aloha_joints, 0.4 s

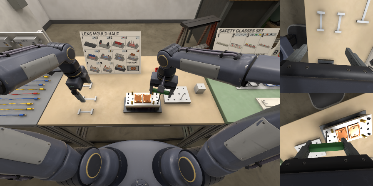R joints -11 15 20 108 -24 70 55, 368 -103 188, 0 0 -100, 24 97 0, 83. L joints 0 6 -1 106 -21 69 -82, 388 278 187, 0 0 -100, 100 0 0, 110. Torso joints 513. Base. Head 0 55. Camera 44 0 656, 57 0 -82, 0 -100 0
[-0.006, 0.109, -0.010, 1.842, -0.373, 1.213, -1.437, 1.00, -0.188, 0.261, 0.355, 1.885, -0.414, 1.230, 0.964, 0.76, 0.513, 0.000, 0.000, 0.000, 0.000, 0.961]

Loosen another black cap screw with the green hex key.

[-0.006, 0.108, -0.010, 1.841, -0.373, 1.214, -1.437, 1.00, -0.271, 0.252, 0.263, 1.885, -0.394, 1.221, 1.912, 0.64, 0.513, 0.000, 0.000, 0.000, 0.000, 0.960]
